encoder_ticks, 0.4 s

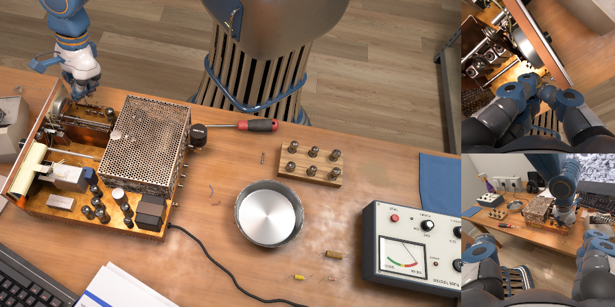R joints 26 28 3 129 70 51 -58, 407 -114 313, 29 87 -39, 91 -38 -16, 115, tips 0 -72 116, 15 70 117, -15 70 117. L joints -17 70 -10 78 137 -33 -29, 593 68 114, 24 15 -96, 23 -97 -10, 0, tips 0 8 115, 16 -6 118, -15 -4 118. Torso joints 251. Camera 638 626 787, -31 -33 -89, -82 57 7
2346,2363,2086,3519,2842,2629,1383,115,0,-72,116,15,70,117,-15,70,117,1857,2839,1933,2938,3605,1677,1718,0,0,8,115,16,-6,118,-15,-4,118,251

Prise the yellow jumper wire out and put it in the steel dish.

2346,2363,2086,3519,2842,2629,1383,115,0,-72,116,15,70,117,-15,70,117,1829,2736,1898,3081,3562,1764,1767,0,0,7,114,15,-4,117,-15,-5,118,251
